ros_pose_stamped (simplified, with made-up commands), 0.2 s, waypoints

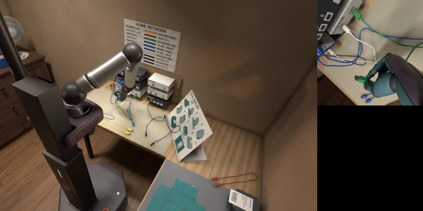R 472 80 142, 2 94 -34, 23 -33 -91, 0, tips 15 36 124, 16 56 126, 7 45 63, -10 42 56, -22 42 51. Base. Camera -411 -650 997, 71 29 -64, 45 -89 9
pose: {position: {x: 0.4722, y: 0.0801, z: 0.1421}, orientation: {x: -0.812, y: -0.091, z: -0.075, w: 0.571}}
gripper: {position: 0.0000}
thumb: {thumb_x: 0.0149, thumb_y: 0.0357, thumb_z: 0.1244}
index: {index_x: 0.0159, index_y: 0.0561, index_z: 0.1262}
middle: {middle_x: 0.0067, middle_y: 0.0451, middle_z: 0.0633}
ring: {ring_x: -0.0104, ring_y: 0.0422, ring_z: 0.0559}
little: {little_x: -0.0221, little_y: 0.0420, little_z: 0.0509}
base: {forward: 0.0000, left: 0.0000, turn_left: 0.000}

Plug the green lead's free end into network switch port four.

pose: {position: {x: 0.4877, y: 0.0786, z: 0.1442}, orientation: {x: -0.785, y: 0.006, z: -0.108, w: 0.610}}
thumb: {thumb_x: 0.0182, thumb_y: 0.0629, thumb_z: 0.1126}
index: {index_x: 0.0218, index_y: 0.0275, index_z: 0.1124}
middle: {middle_x: 0.0067, middle_y: 0.0451, middle_z: 0.0639}
ring: {ring_x: -0.0106, ring_y: 0.0424, ring_z: 0.0558}
little: {little_x: -0.0217, little_y: 0.0420, little_z: 0.0507}
